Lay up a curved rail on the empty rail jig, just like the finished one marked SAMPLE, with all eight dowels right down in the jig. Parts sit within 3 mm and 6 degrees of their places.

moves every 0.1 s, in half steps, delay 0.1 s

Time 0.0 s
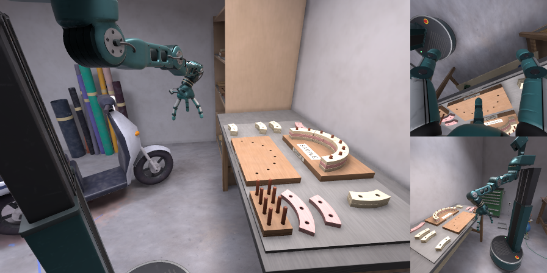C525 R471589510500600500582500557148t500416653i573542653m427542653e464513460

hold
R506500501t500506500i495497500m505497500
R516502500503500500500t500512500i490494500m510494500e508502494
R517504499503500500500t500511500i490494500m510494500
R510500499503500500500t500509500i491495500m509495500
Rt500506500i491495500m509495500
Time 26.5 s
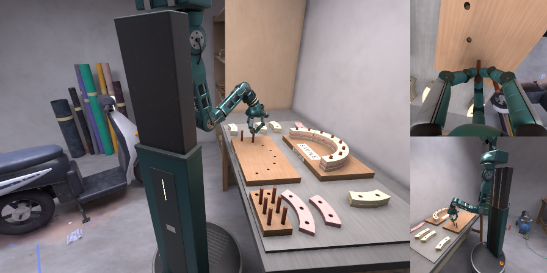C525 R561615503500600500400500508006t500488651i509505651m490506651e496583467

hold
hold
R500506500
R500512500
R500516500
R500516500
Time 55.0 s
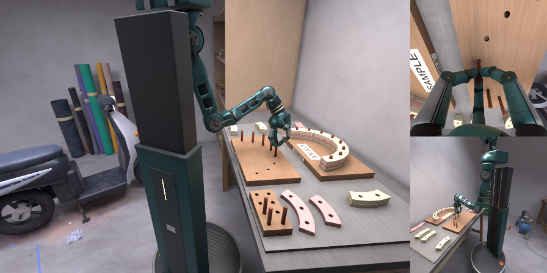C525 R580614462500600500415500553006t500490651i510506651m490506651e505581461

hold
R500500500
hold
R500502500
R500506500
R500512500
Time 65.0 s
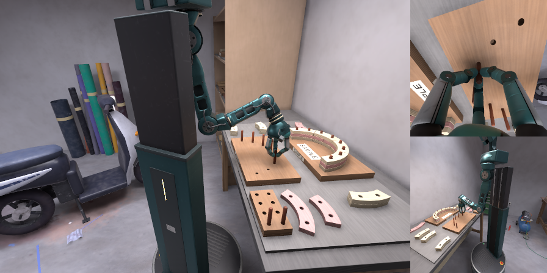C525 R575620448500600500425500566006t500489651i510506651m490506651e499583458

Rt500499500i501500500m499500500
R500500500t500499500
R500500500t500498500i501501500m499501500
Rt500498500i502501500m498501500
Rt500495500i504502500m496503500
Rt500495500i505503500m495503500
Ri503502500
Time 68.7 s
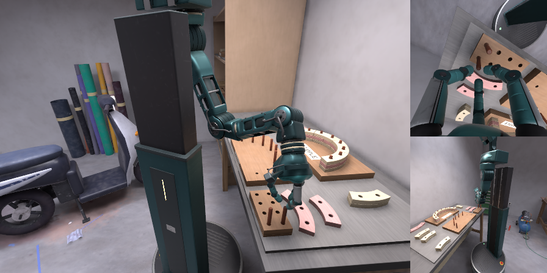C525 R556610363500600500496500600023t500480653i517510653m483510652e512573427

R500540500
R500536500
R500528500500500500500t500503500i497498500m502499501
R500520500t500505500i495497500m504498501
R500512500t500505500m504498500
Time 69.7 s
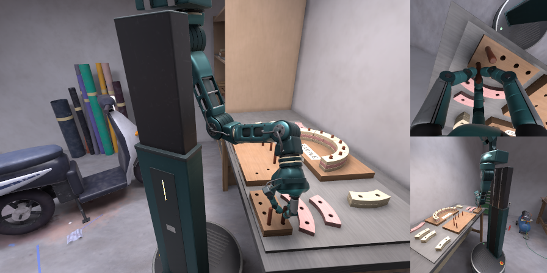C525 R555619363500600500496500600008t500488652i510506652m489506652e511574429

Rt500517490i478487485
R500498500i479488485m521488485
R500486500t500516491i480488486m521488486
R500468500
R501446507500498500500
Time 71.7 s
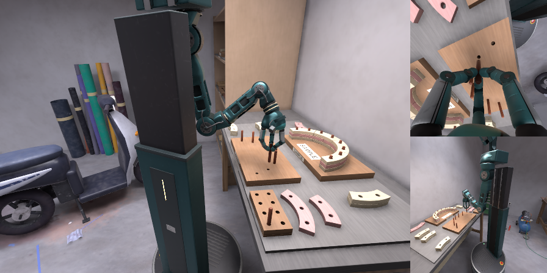C525 R564604436500600499435501576006t500489651i509505651m490506652e498583456

hold
hold
hold
R500514500
R500526500
R499532498
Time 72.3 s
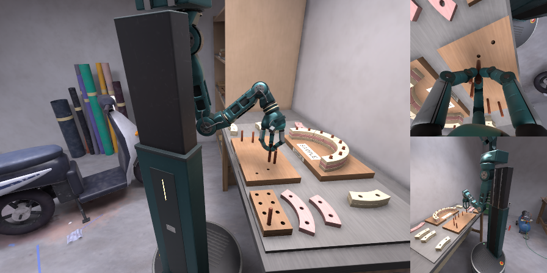C525 R564606437500600500435500576006t500489651i509505651m490506652e496583456

R499532498
R500528500
R500524500
R500520500
R500514500m520487486
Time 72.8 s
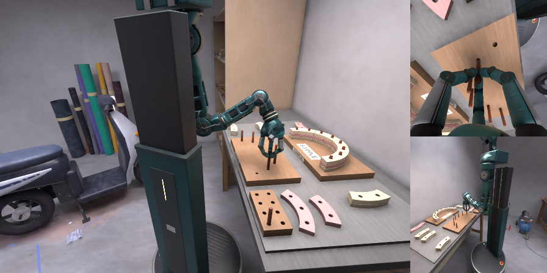C525 R564613436500600500435500576006t500489651i509505651m490506652e493583456

R500508500m520487486
Rm520487486
Rm520487486
Rm520487486
R500500500m520487486
R500506500m520487486
R500512500m520487486
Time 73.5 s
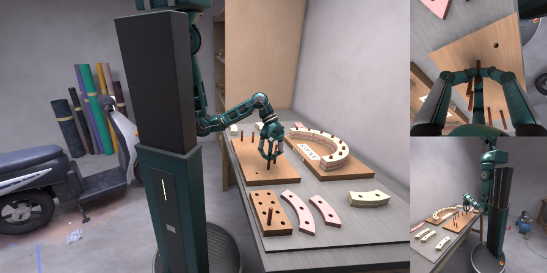C525 R564615436500600500435500576006t500489651i509505651m490506652e492583457

R500516500m519487486
R500516500m519487486
R500514500m519487486
R500508500t500512493i485491490m515490490
R500504500t500504498i495497497m505496497
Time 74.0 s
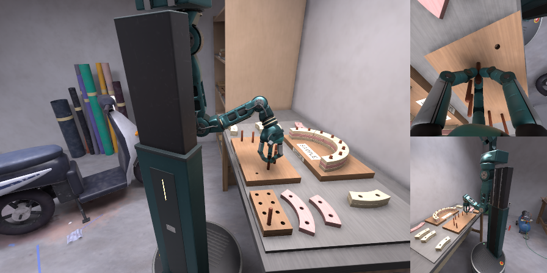C525 R564620436500600500435500576006t500489651i509505651m490506652e491584457

Rt500499500i501500500m499500500
Rt500499500
Rt500498500i501501500m499501500
Rt500498500i502501500m498501500
Rt500495500i505503500m496502500
Rt500495500i505503500m496503500
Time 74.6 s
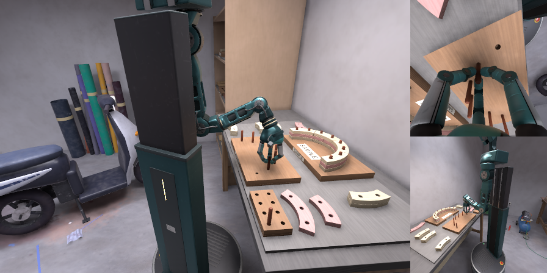C525 R564620436500600500435500576014t500484652i512507652m487508652e491584457

hold
R500498500
hold
Ri501501500
R500496500
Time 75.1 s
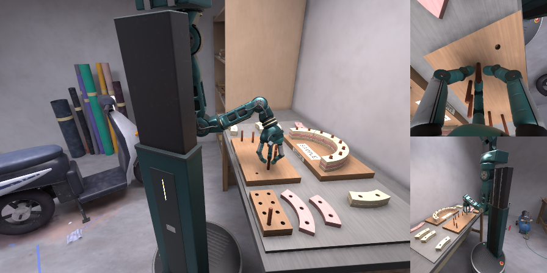C525 R564620436500600500435500576022t500481652i516509652m483510652e491584457

R500484500
R500468500
R501450494500502500500
R497442484500504500500
R488460455500512500500
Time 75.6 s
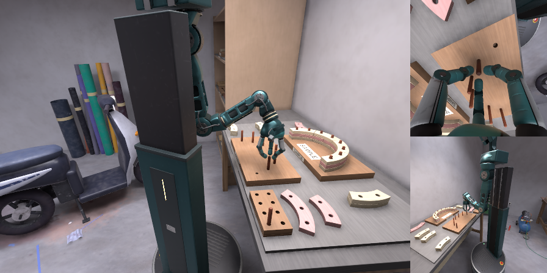C525 R564610435500600500436500577023t500481652i517510652m483510652e495583456

R480482420501522502500
R472496385501532502500
R466500362500540500500
R460500349498544501500
R460500346498544501500
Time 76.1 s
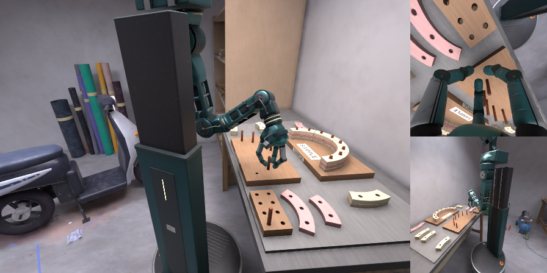C525 R557608408500600501459499591023t500481652i517510652m483510652e498582451

R458500347497544500500
R458500353497544500500
R462500373497538500500
R468500396496532501500
R481500430496522501500
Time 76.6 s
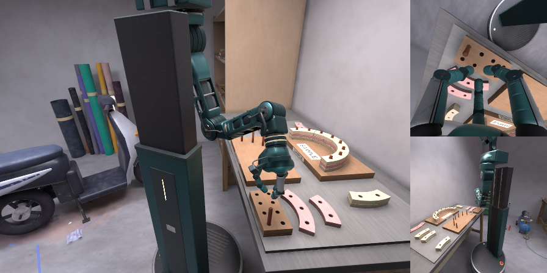C525 R546608368500600501499499600023t500481652i517510652m483510652e506577431

R489498462498512501500
R496498485498506501500
hold
hold
R500500500
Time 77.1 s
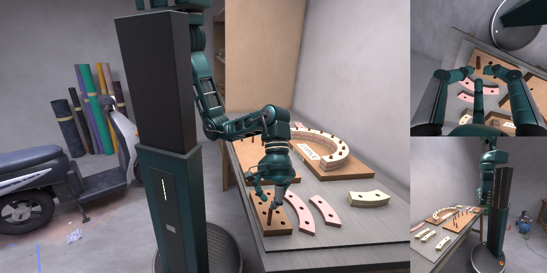C525 R544607363500600500505500600023t500481652i517510652m483510652e507575428

hold
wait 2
R500512500
R500526500
R500536500
R500540500
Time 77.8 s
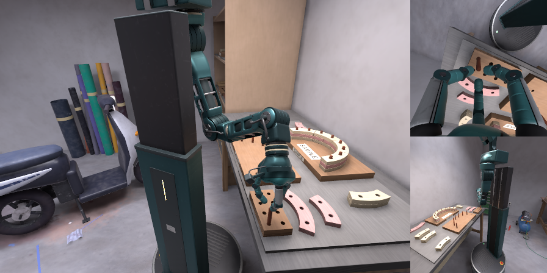C525 R544611363500600500505500600023t500481652i517510652m483510652e507576429

R500536500
R500528500t500502500i499499500m502499500
R500520500t500504500i494496500m504498500
R498512501i495497500
Rt500504500m504498500
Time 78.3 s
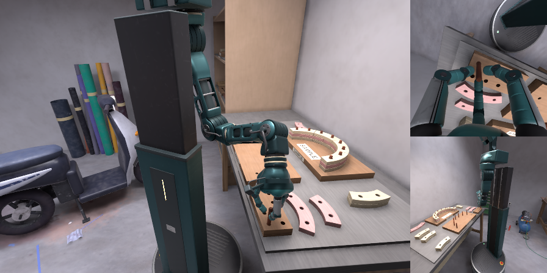C525 R544619362500600500505500600017t500483652i514508652m485508652e505577431

R500502500t500504500i496498500m504498500
Rm504498500
Rt500504498i494497497m506496497
Rt500515492i481489487m520489487
Rt500523485i471483476m529483476
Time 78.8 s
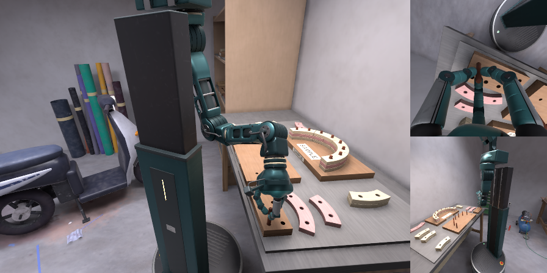C525 R544619362500600500505500600009t500487652i511506652m489506653e505577431

R500496500t500521487i474485479m527485479
R500482500t500520488i475486481m526485480
R500464503
R500442513500496500500t500520487i475485480m526485479
R504430530500492500500
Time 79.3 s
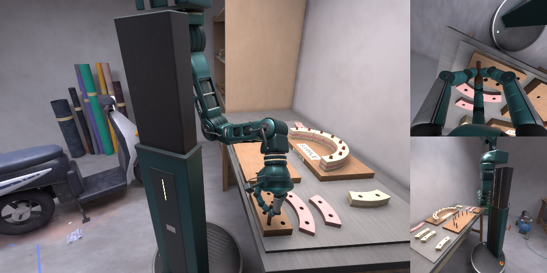C525 R544614363500600500504500600006t500489651i509505651m490506651e506576430

R507446565500482500500
R509474602500474500500t500521487i474485479m527484478
R512492633503466500500
R513498653503460500500i473484478m528484477
R514502663501456502500
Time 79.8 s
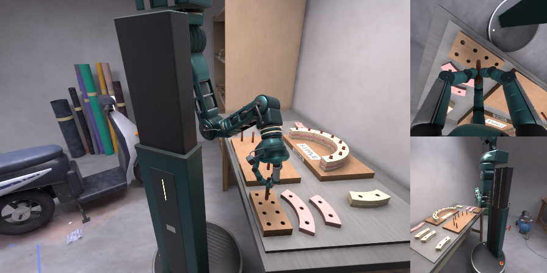C525 R547604387500600499482501598005t500489651i509505651m490506651e500581445

R514502663501458502500
R512502646503462500500
R509502623503468500500
R506502586503478500500
R504502549503488500500
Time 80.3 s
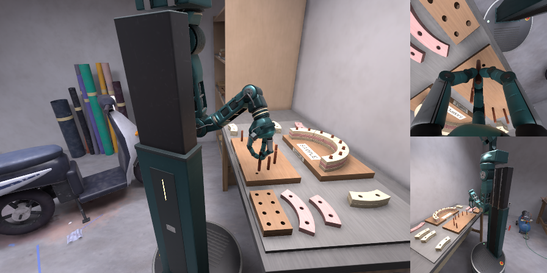C525 R550604426500600499450501586005t500489651i509505651m490506651e488584456

R502502522
R501502507503498500500
hold
R500500500502500499500
hold
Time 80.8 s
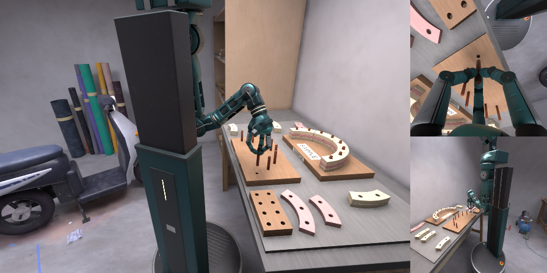C525 R550605430500600500446500584005t500489651i509505651m490506651e488584457

hold
R499512498
R500526497
R502532499
R500532500i474485479
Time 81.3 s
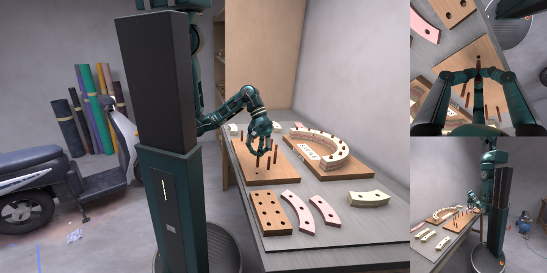C525 R550608430500600500447500585005t500489651i509505651m490506651e485584457

R498528501
R500524500
R501520502
R500514500
R500508500
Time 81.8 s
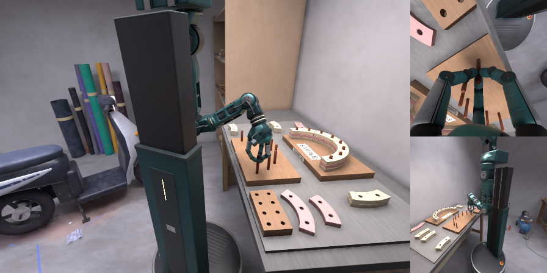C525 R550614430500600500447500585005t500489651i509505651m490506651e482584458

hold
hold
hold
R500506500
R500512500
R500516500
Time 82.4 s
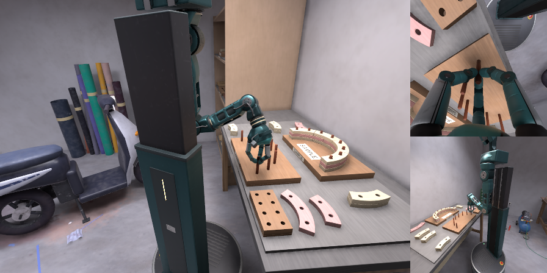C525 R550616430500600500447500585005t500489651i509505651m490506651e482584458

R500516500
R500514500
R500510500t500516490i480488485m521487484
Rt500506497i493496496m508495496
R500500500t500499500i501500500m499500500
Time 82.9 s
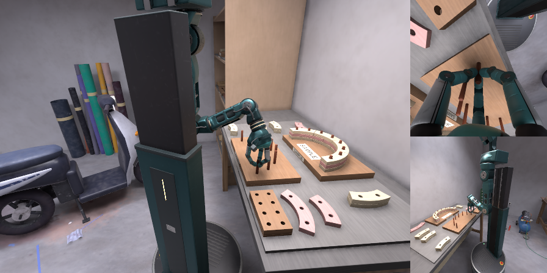C525 R550620430500600500447500585006t500489651i509505651m490506651e480584458

Rt500499500
Rt500499500i501501500m499501500
Rt500498500i501501500m499501500
Rt500497499i503502499m497502499
hold
Rt500498500i503502500m497502500
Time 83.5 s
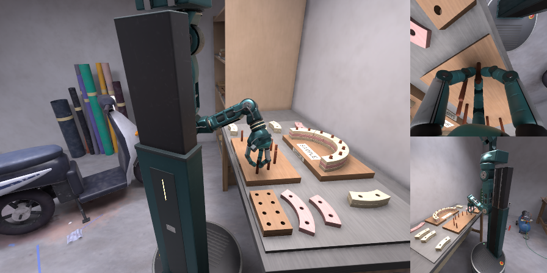C525 R550620430500600500447500585014t500484651i512507651m487508651e480584458

Rt500498501i503502501
Rt500498502i503502502m498501502
Rt500498501m498501501
R500496500
R500482500t500499500
R500466503t500497500i503502500m497501500
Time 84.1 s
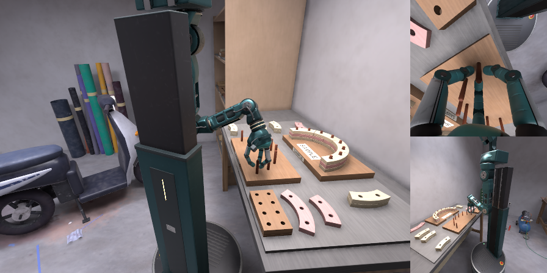C525 R550619430500600500447500585022t500481652i517510652m483510652e481584458

R499446511t500491500i508504500m493504500
R498436525t500486500i512507500m488507500
R498454559500498500500t500483500i515508500m485509500
R496478595500496503500t500483500i516509500m484509500
R491494627500496503500
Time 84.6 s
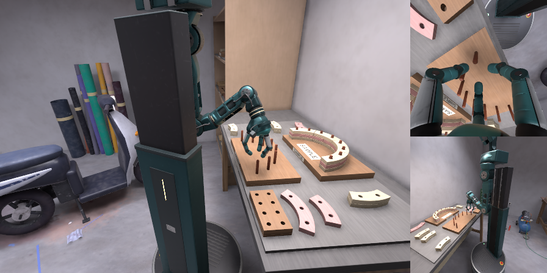C525 R550607439501600500446501584053t500464652i530517652m470517652e484584458

R495498650502496499500
R510500671508496491500
R527498688516494482500
R534498703523494478500
R532498713530494480500
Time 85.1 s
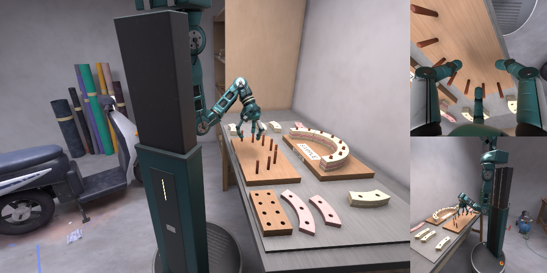C525 R553606483510599506442501581072t500456652i539522652m462522652e492583464

R518498712530494486500
R500502703523494494500
R481522680511494504500
R466544653497494513500
R457558617484496518500
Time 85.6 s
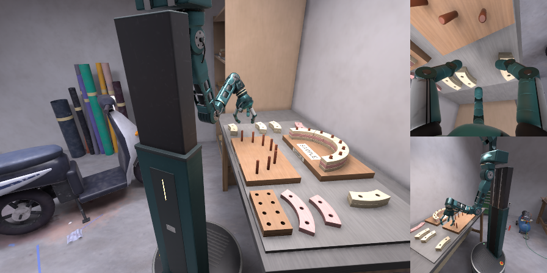C525 R554607532516596522438493578072t500456652i539522652m462522652e501578483

R455562587474496519500
R461552575474496516500
R471532574479496512500
R482516562486496509500
R492504543
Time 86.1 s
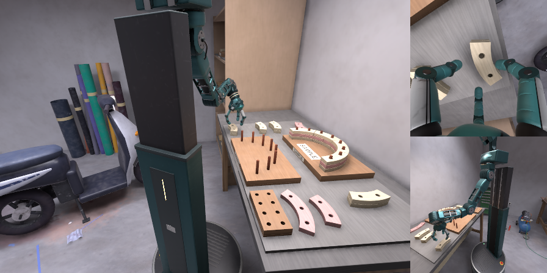C525 R543621557501600502436499577072t500456652i539522652m462522652e506564508

R495500522
hold
R500500500
hold
hold
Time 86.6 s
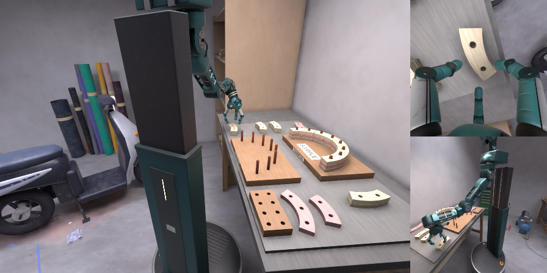C525 R542621563500600500435500576072t500456652i539522652m462522652e507558515

hold
hold
R503510500500502500500
R506522501
R504530502500502500500
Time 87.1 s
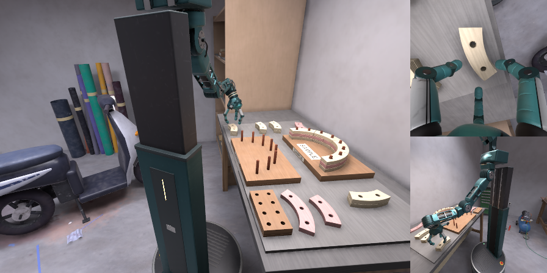C525 R542622563500600500436500577072t500456652i539522652m462522652e507557515

R501532502
R500530500
R500524500t500502500i498499500m502499500
R500516500t500508500i493496500m507496500
R499508498t500503500i496498499m504498499
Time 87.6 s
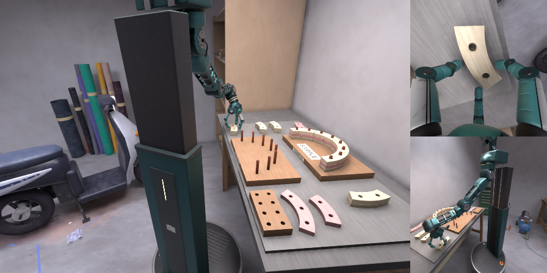C525 R543630563500600500437500577071t500457652i538522652m462522652e508554518

R500504500t500514497i481489495m518489495
Rt500503500i499500500m503499500
Rt500500501i502501501m498501501
Rt500509498i483490495m512493496
Rt500522492i468481485m528484486
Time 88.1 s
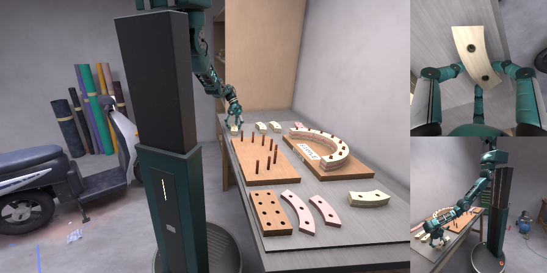C525 R543631563500600500436500577058t500463652i534519652m469518652e508554518

Rt500529487i463478479m535480480
Rt500521491i466480483m527484486
Rt500510497i468482487m517491493
Rt500499501i473484491m507497498
R500492500t500495502i478487493m503501500
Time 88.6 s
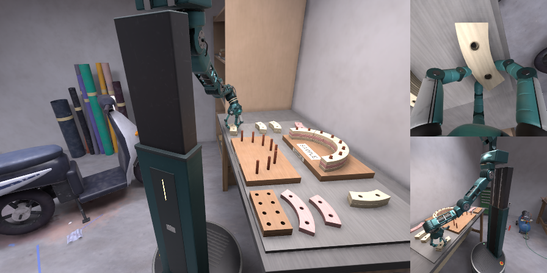C525 R543631563500600500436500577042t500477648i536521653m480512649e508554518

R500478500t500492502i482490495m499505501
R502454493500496500500t500492502i486492496m496507502
R506430482500488500500i488493496m498507501
R510422463500478500500t501503499i481489493m505503499
R515430440500466500500t501511496i477486491m515497495
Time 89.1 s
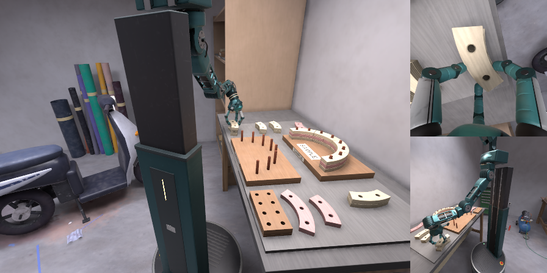C525 R543622561500600500434500575053t500466651i533519652m473516651e507559513

R520440424500456500500t500518494i471483487m523492491
R522460401500440500500m523492491
R524478379499422498500t501514496i473484489m521494492
R519492370499414498500t501508497i475485490m517497494
R513498372499416498500t501502499i478486492m512500496
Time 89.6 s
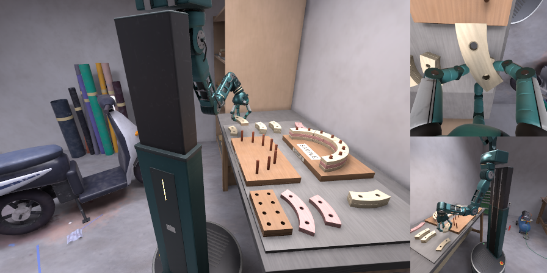C525 R548608539500600501406499535046t500473650i534520652m476514650e502575490

R506500388499426498500t501498501i482489494m508503499
R500500409499440498500t501497501i484490495m505505499
R498502442499460498500t501497501i485491495m505505499
R497502469500476500500i486491495m504504499
R500500487t501502499i481488493m507503498
